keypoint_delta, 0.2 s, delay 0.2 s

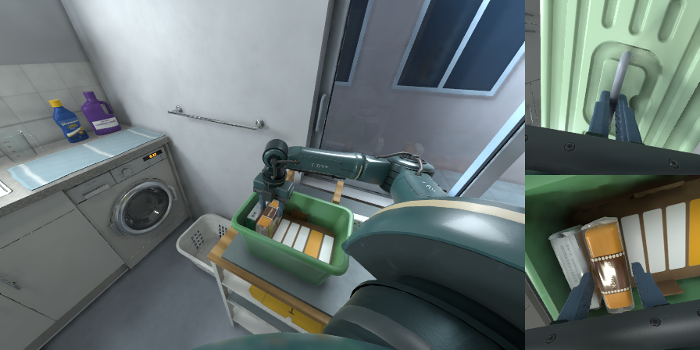R 29 425 399, -2 100 2, 89 3 -45, 50. L -602 310 -103, -20 97 14, 79 24 -56, 9. Base. Camera 609, 0 58 81, 100 0 0

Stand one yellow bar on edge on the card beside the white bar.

R502474501498500499498501500 L500499500493499505508503495 B500500500
